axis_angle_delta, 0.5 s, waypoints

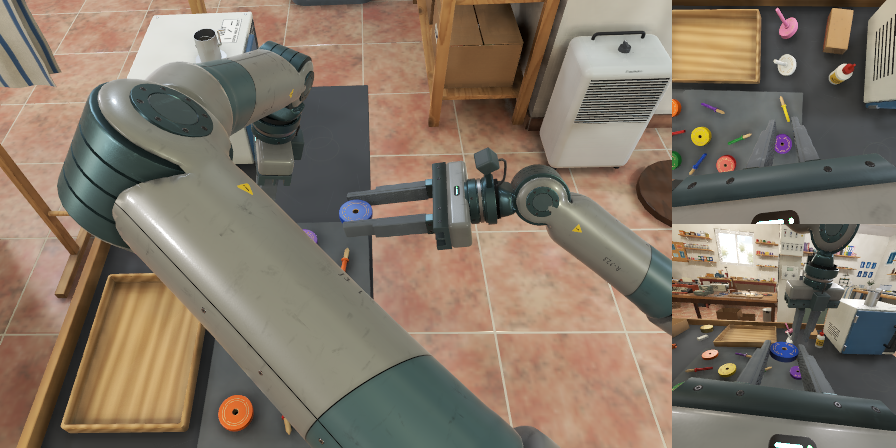R 571 408 165, 7 97 -22, 99 -9 -8, 48. L 635 561 108, -5 24 -97, 98 18 0, 28. Camera 83 393 773, 61 5 -79, 2 -100 -5

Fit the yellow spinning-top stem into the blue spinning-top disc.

right position: 0.0 0.0 0.0; gripper: 3.8
left position: 0.7 0.7 -1.6; rotation: 0.32 0.05 0.95 10.8
